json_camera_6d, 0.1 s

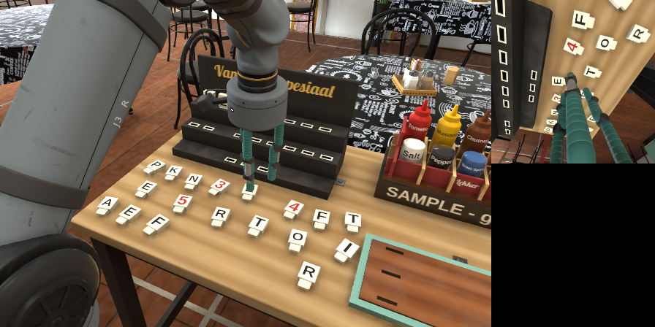R 22 22 688, 1 76 65, 57 53 -63, 44. Base. Camera 511, 1 -81 -58
{"arm": {"position": [0.022, 0.022, 0.688], "rotation": [0.822, -0.378, 0.427, 0.570, 0.526, -0.631], "gripper": 0.044}, "base": [0.000, 0.000, 0.000]}

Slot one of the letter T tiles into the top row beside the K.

{"arm": {"position": [0.027, 0.059, 0.676], "rotation": [0.818, -0.228, 0.528, 0.570, 0.434, -0.697], "gripper": 0.044}, "base": [0.000, 0.000, 0.000]}
